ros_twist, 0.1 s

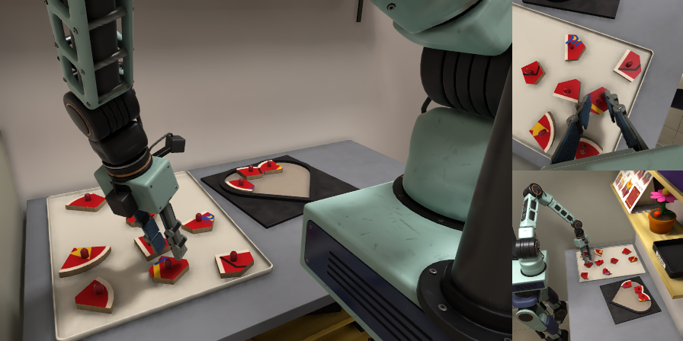R 366 249 845, 20 -27 -94, -79 -61 1, 32. Base. Camera -178 370 1227, 80 -43 -41, -47 -88 2

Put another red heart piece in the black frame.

twist: {linear: {x: -0.003, y: 0.005, z: -0.064}, angular: {x: 0.00, y: 0.00, z: 0.00}}
gripper: {position: 0.032}
cmd_vel: {linear: {x: 0.000, y: 0.000}, angular: {z: 0.00}}
